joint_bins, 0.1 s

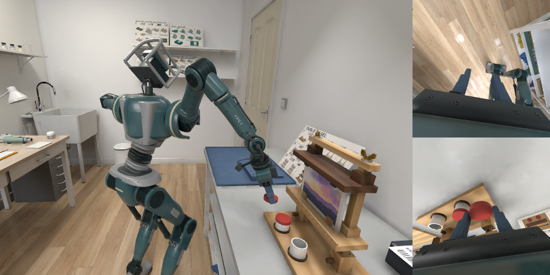R joints 35 147 -102 114 120 -17 17, 24 -662 106, 15 -34 -93, 92 40 0, 50. L joints 103 82 -94 128 98 -97 46, 330 333 166, -1 0 -100, 0 -100 0, 46. Torso joints 351. Base. Camera -668 -841 514, 79 55 -28, 58 -82 3

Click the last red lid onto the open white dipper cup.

141 127 122 111 137 116 110 92 128 128 128 128 127 129 128 106 129 128 128 128
